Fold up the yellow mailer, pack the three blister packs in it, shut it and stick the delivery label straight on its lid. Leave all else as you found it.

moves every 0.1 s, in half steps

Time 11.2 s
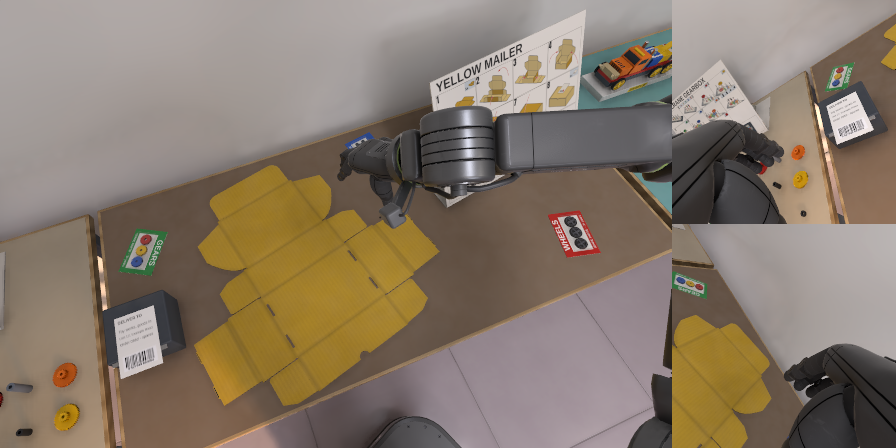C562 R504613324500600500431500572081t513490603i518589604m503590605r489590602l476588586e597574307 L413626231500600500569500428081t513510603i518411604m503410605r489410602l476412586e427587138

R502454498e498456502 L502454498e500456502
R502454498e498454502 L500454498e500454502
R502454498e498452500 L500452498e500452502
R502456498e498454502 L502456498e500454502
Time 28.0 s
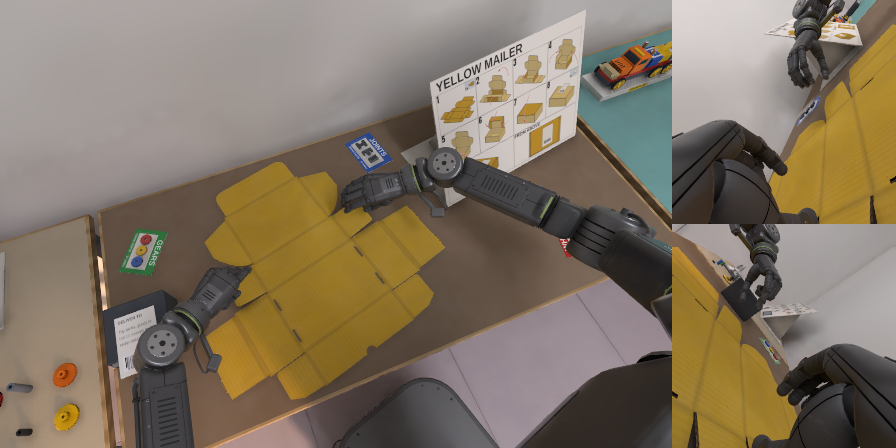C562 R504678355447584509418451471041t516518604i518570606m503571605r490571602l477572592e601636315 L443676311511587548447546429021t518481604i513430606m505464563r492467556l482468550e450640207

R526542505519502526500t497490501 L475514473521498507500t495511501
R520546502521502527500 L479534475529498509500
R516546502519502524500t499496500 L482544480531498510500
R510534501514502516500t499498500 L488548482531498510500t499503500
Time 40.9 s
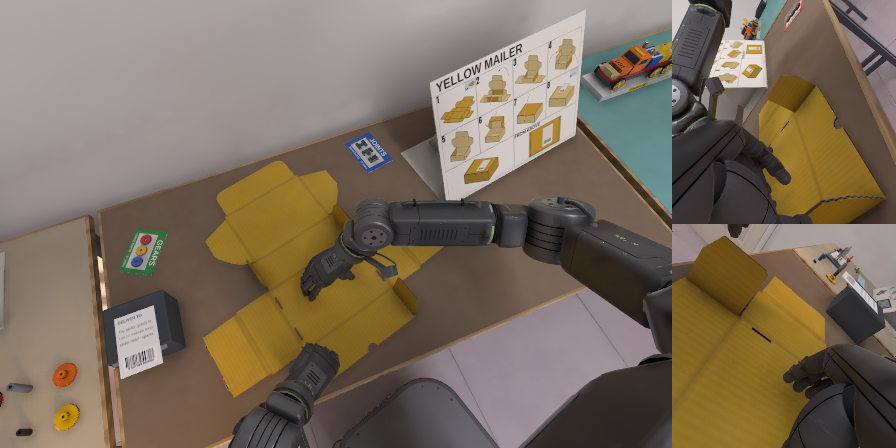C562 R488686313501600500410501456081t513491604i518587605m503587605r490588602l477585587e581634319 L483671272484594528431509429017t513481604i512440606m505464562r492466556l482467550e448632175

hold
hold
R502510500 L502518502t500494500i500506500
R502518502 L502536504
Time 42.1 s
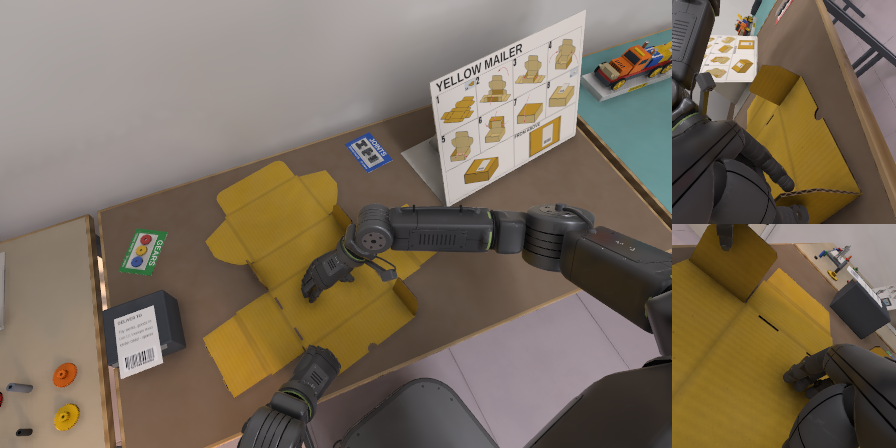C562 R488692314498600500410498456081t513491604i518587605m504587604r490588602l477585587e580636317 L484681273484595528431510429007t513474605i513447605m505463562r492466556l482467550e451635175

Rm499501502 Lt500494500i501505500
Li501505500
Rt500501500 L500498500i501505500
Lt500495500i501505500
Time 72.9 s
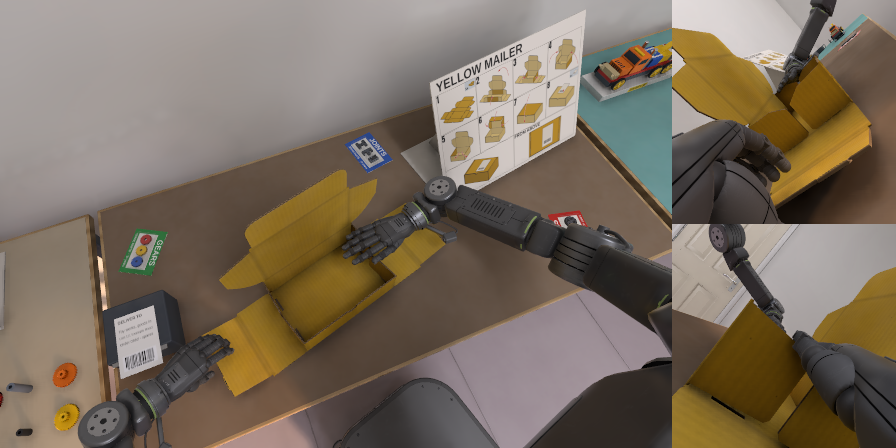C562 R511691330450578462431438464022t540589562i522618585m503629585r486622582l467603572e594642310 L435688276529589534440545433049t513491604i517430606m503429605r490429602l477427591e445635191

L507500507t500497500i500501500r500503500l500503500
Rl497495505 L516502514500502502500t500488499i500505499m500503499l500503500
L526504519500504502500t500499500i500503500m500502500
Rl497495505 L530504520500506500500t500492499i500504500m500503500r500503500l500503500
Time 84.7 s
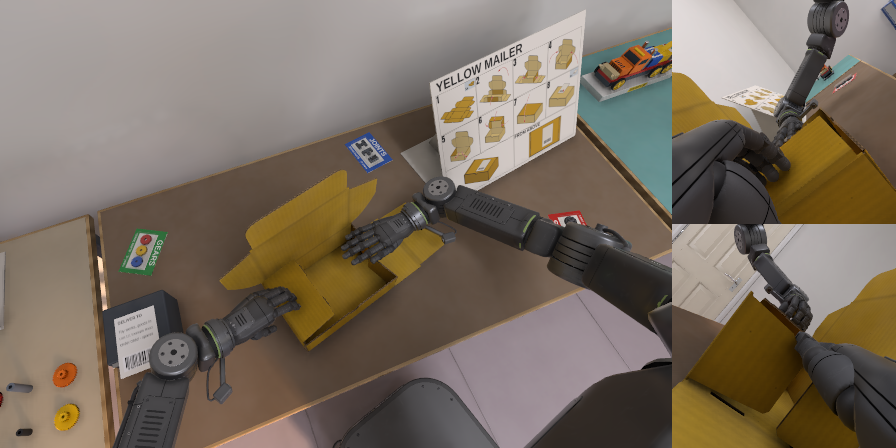C562 R511691330449578464432437462021t538590562i522618585m503629585r485622582l466603572e594641311 L467673295539588526432547444053t513494604i518428605m503429604r489427602l477425592e437624202

L533504524474500531500m501497501l499500500e477460542
Rl498494506 L527506523474500529500t500498500m501499501r500502500l500502500
Rt509495504 L520512516477500527500t500493500i500503500m500502500
L513518512479500526500t500485499i500507500m500505500r500504500l500503499
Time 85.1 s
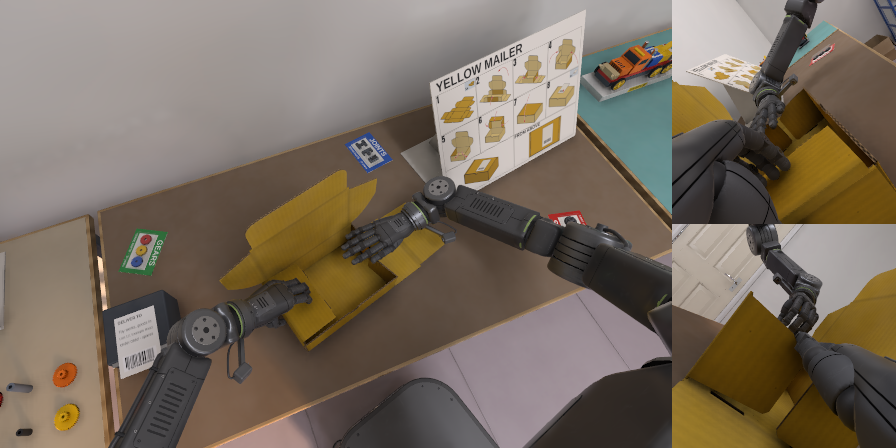C562 R511691330449578464432437462021t538590562i522618585m503629585r485622582l466603571e594641311 L471675298523597512426525438049t513490604i518429605m504429605r489429602l478429593e433618210

Rt510494504l498493506 L507520507481500524500t501475496i500513499m500508499l499501499
L504518504484500520500t503466491i500517498m500510499r500505500l499503499
Rt510494504 L504518502486500516500t502469492
Rt511494504l498494506 L505518505488500513500t502468490i499513497m500510499r500506500l500505500
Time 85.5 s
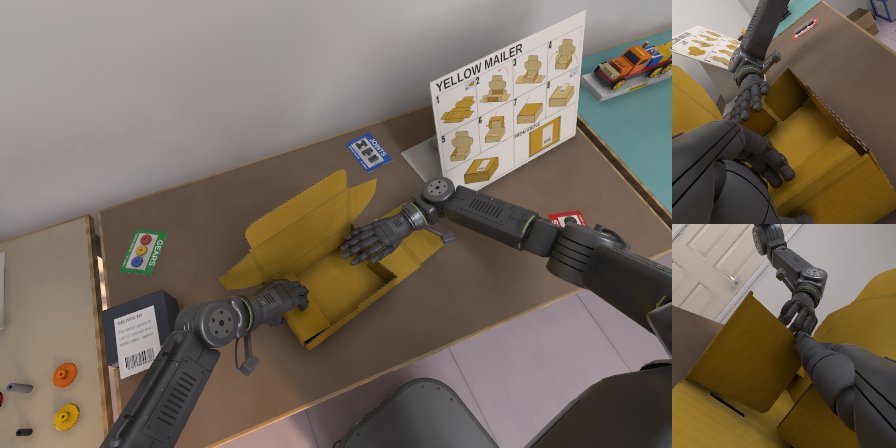C562 R510691330449578463431438462022t538589562i522618585m503629585r485622582l467601573e594641311 L470678297511599503424510436028t514481603i518442605m504438604r490434602l477432592e432615214

Rt510495504 L507518505491500511500t501476493i499508498m500505499r500506500l500506500
Rt511494504 L505520505493500509500t501482496i500504499m500502500
Rt509495504l498494505 L505522505493500509500t501488498i500499501m500498501
Rt509495504i501503497l498495505 L504524502493500507500t501485496i500499500m500498500
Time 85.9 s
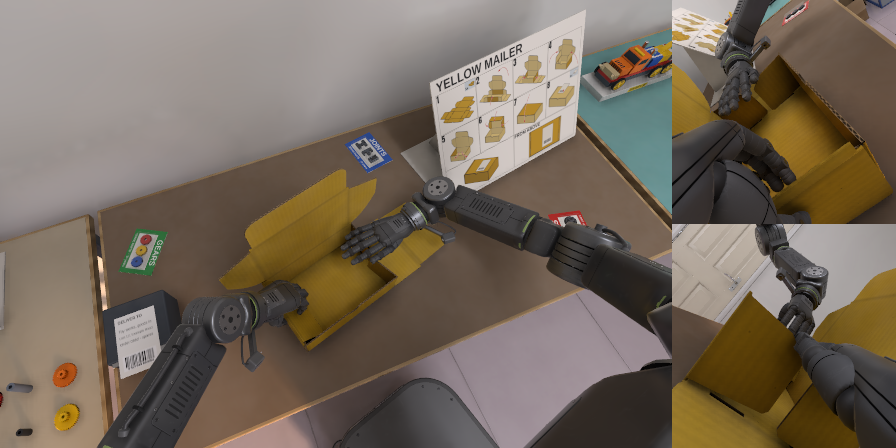C562 R510691330449578463431438463022t538589562i522618585m503629585r485622582l466602573e594641311 L470680297504600498424501436024t513479603i517444604m504441604r490439602l477438592e433614217

L502524502495500505500t501485496m500499500
Rl498496504 L502522500498502504500t501486497
Rt510494504l498495506 Lt501485496i500503499
Lt502483495i500505499m500501500
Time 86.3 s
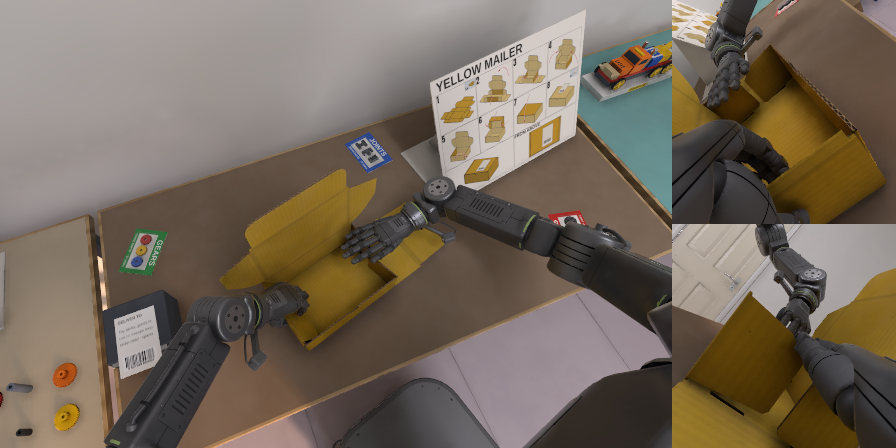C562 R510691330449578463431438463023t539589563i523621582m503629585r485622582l466604571e594641311 L469683297501600496423498436023t513477603i517444603m504440604r490439602l477438592e433614218

Rt511494503l498495506 Lt502485496i500504500
Lt502482495i500507499m500505500r500505500l500505500
Rl499492508 L506504503i500506499
Lt501486496i500504499r500505500
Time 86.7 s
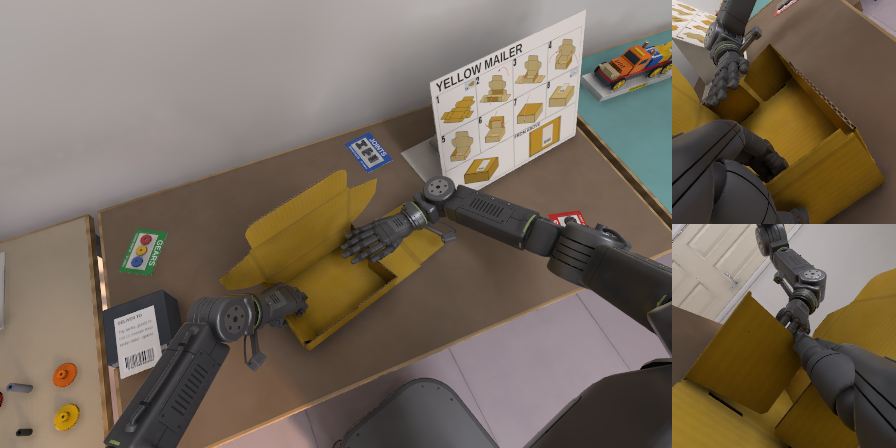C562 R510691330449578464432438462023t538589563i523621582m503629585r485622582l466603571e594641311 L469683296501600496423498436018t513476603i517446604m504444604r490443602l477442592e433614218

Rt510495503 Lt501489498i500501500m499500500
Rl498494505 L506504503t501494499i500498500m500498500
Rt509496503 L504508502500500496500t501496500i500498501m500498501
Rt510495503 L500518498507500489500
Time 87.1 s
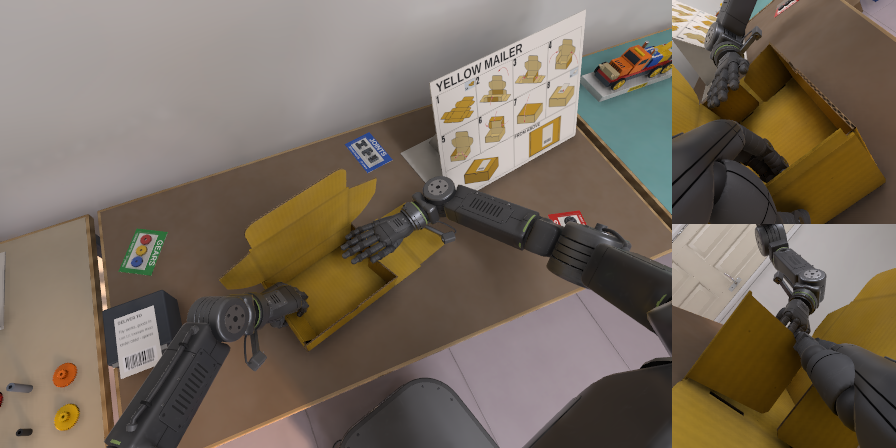C562 R511691330449578463431438463023t538589562i523621582m503629585r485622582l467602572e594641311 L469684297502600496423499436022t513478604i517444604m504442604r489444603l477442592e433615218

R504518496t508496503l498494506 L496530496514502482500
Rt509495504l498494506 L491538491519502476500t500494499i500499500
Rt508496504 L489542491517502478500t500493499i500502500m500502500r500502499l500502500
Rt509495504l498494506 L491548493512502485500r500503499l500503500
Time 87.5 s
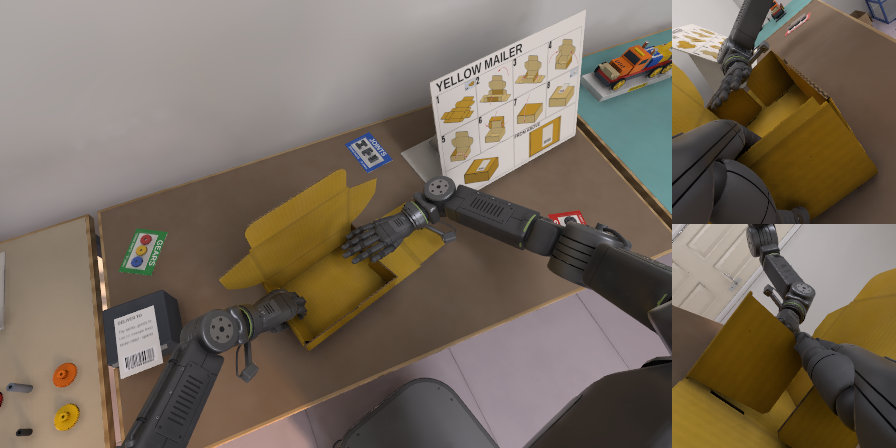C562 R511691330449578463431438463023t538590562i523621582m503629585r485622582l467602572e594641311 L469689296515599506423515438021t513475604i517442605m504442605r489442603l477443592e435621214

Rt508496504 L494550497i500504499l500501500e518528502
Rt508495504 L496540496t500495499r500502500
Rl498495505 Li500502500r500501500l500501500
Rt508495503l499496505 Lm500501500r500501500
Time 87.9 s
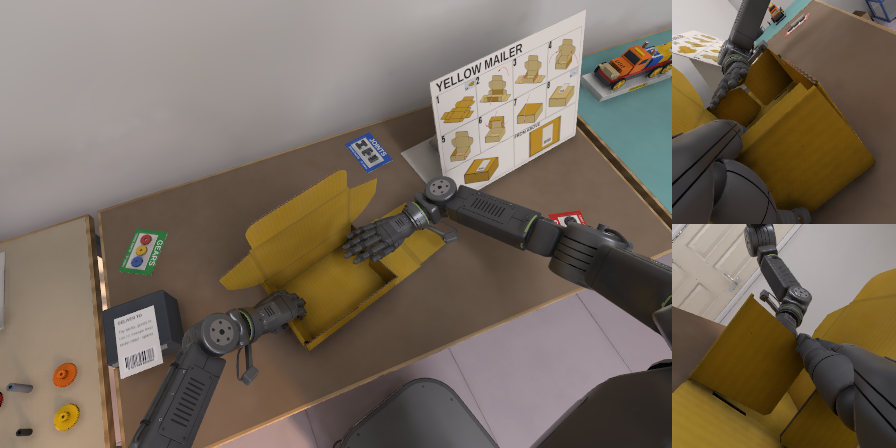C562 R511691330449578463431437463022t536590563i523621582m503629585r485622582l465602572e594641311 L469691297513599510422516439020t513476604i517445605m504444605r489444602l475444592e437622214

Rt511495503 L497534494
Rt512494503l500496505 Ll502501500
Rt511495503l500495505
Rt512494503l500494506 Lr500501500
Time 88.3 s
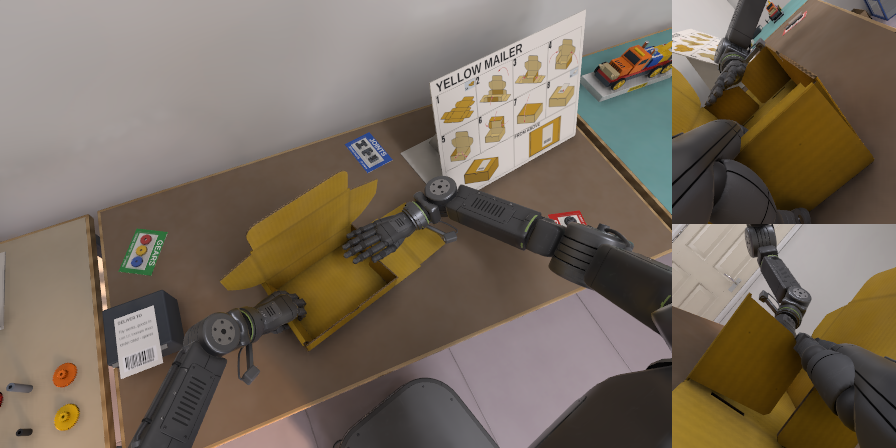C562 R511691330449578463432437463023t538589562i523621582m503629585r485622582l466605570e594641311 L469691297513599509422516440019t513477604i517445605m504444605r489445602l475446592e437622214

Rt510495503
Rt511495503 L495524493t501489497i500503499m500501499r500502500l502501500
Rt508496503l499494506 L495514493t502478492i500509497m500504498r500503499
Rt509496503l499495505 L497504494t503469486i500514495m500507497r501505498l502502499
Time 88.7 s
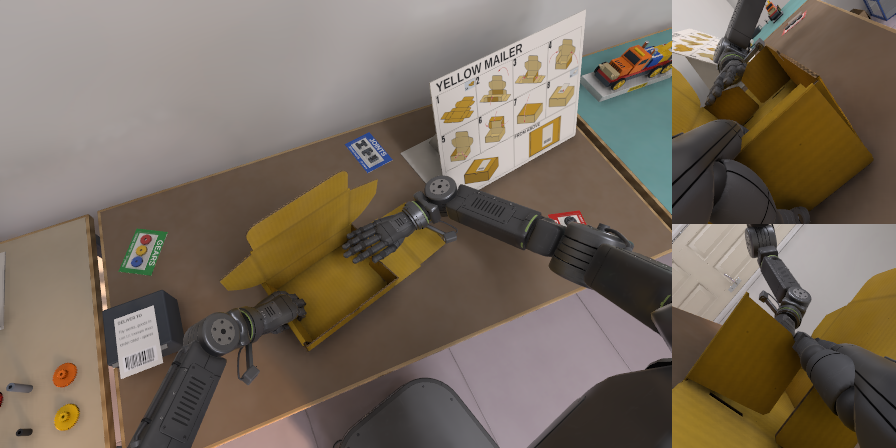C562 R511691331449578464432437462023t539589562i523621582m503629585r485622582l467604571e594641311 L468691296513599509422515440017t513475604i517447605m504445604r489446602l475446592e436622214

Rt507497503l498494506 L497504494l502501499
Rt507496503l498494505 Lt504469486i499514495m500507498l502502499
Rt505497503l497493506 Lt504469485
Rt506496502l497494505 Lr500502500l501501500
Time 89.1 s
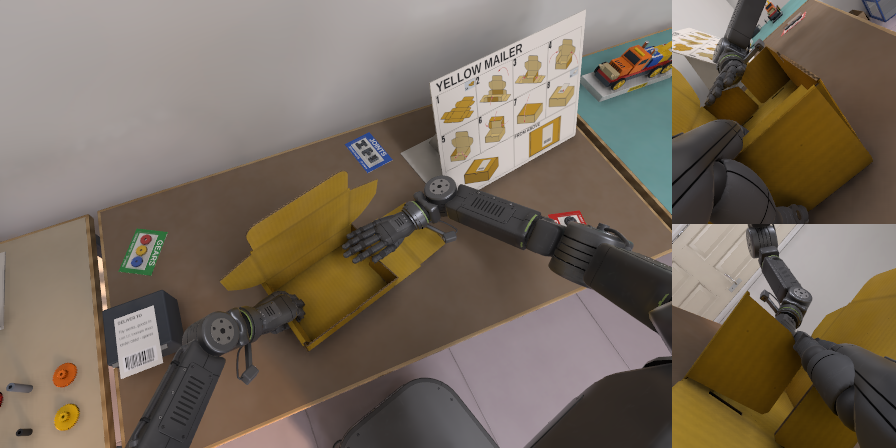C562 R511691331448578464432437462023t539589562i523621582m503629585r485622582l467604571e594641311 L468691296513599508422515440013t513474604i517449604m503448604r490448601l476447591e436622214

Rt506497503l497493505
Rl497494504
Rt507496503l497494504 Lr500503499
Rt507496503
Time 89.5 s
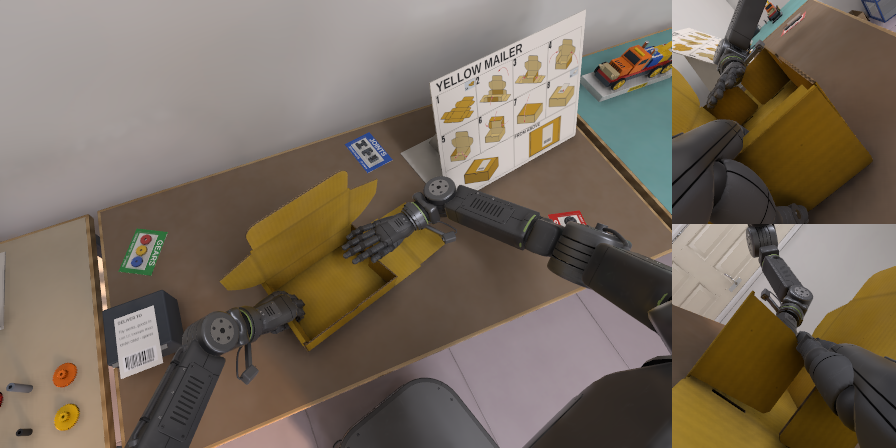C562 R511692330449578463432437463022t537590561i523621582m503629585r485622582l467601572e594641311 L468691296513599507422515440013t513474604i517449604m503448604r490448602l475447591e436622214

Rl497498501
Rt510495504
Rt510494504l497496503
Rt510494505l498499501 Lt505469485
Rt510494505r500500499 L496504496t503479492i500508497m500503499r500501500
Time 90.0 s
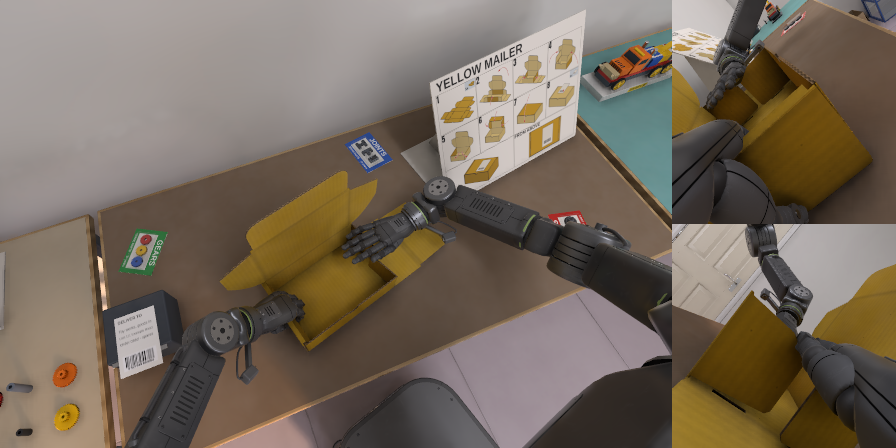C562 R511692330450578463431438463022t537590561i523621582m503629585r485622582l466602571e594641311 L468691296513599507421515440013t513474604i517449604m503448604r490448602l475448591e436622214

Rt511493505l498497504 L496500496t501495499i500502500m500501500l501500500
Rt510494505r499500500l498496505 L496496496t500501500i500499500m500499500r500499500l500499500
Rt511493505 L496496496t500501500i500498500m500498500r500498500l500498500
R501516494500500498500t510494505r500500501 Lt500501500i500498500m500498500r500497500l500497500
